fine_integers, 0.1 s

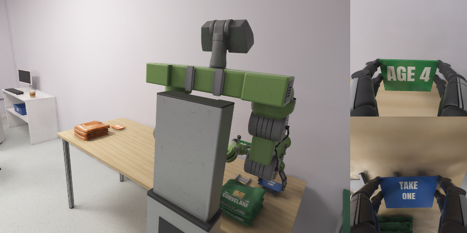R 530 -187 47, -11 0 -99, 0 -100 0, 113, tips 19 -65 148, 18 65 148, -18 65 149, -18 -65 148. L 617 34 184, 99 0 -10, 0 -100 0, 113, tips 19 65 148, 18 -65 148, -18 -65 148, -18 64 148. Base. Camera -682 -357 733, 77 57 -29, 61 -79 6
52971,-18671,4696,31333,6,-1680,11327,1868,-6474,14805,1842,6453,14794,-1842,6477,14850,-1842,-6463,14843,61679,3406,18421,-23329,23,-21041,11331,1883,6461,14786,1842,-6470,14810,-1842,-6492,14807,-1842,6443,14811,0,0,0

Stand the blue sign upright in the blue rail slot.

52976,-18816,4866,31370,7,-1672,9825,1867,-3665,15017,1842,2014,14863,-1842,2145,14929,-1842,-2148,14922,61632,3267,18447,-23329,20,-21043,9846,1880,3749,15006,1842,-2150,14909,-1842,-2095,14905,-1842,2153,14897,6,-5,1
